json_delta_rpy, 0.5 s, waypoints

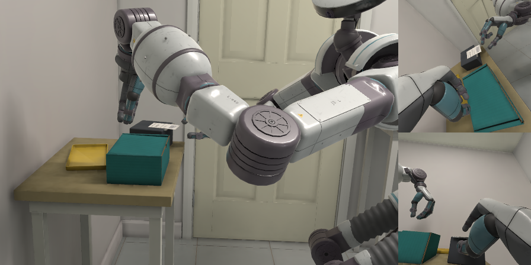R 624 -68 80, 86 42 -28, 40 -22 89, 15, tips 22 31 154, 23 79 155, 8 54 92. L 772 180 162, 15 19 -97, -21 97 15, 11, tips 22 -43 152, 30 -73 154, 6 -74 154. Base. Camera 531 1334 431, 4 -97 -25, -100 -5 3

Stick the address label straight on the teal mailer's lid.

{"right": {"position": {"x": 4.4, "y": -4.0, "z": 0.0}, "rotation": {"roll": -0.1, "pitch": -0.2, "yaw": -0.2}, "grip": 0.00, "thumb": {"thumb_x": 0.4, "thumb_y": 14.0, "thumb_z": -2.6}, "index": {"index_x": 1.2, "index_y": -11.1, "index_z": -2.1}, "middle": {"middle_x": 0.0, "middle_y": 0.0, "middle_z": -2.4}}, "left": {"position": {"x": -1.0, "y": 0.6, "z": 1.1}, "rotation": {"roll": 1.0, "pitch": -0.2, "yaw": 1.0}, "grip": 0.12, "thumb": {"thumb_x": -0.9, "thumb_y": 1.9, "thumb_z": 1.4}, "index": {"index_x": 0.0, "index_y": -2.6, "index_z": 0.6}, "middle": {"middle_x": 0.0, "middle_y": -0.8, "middle_z": 0.8}}, "base": {"forward": 0.1, "left": 0.0, "turn_left": 0.0}}
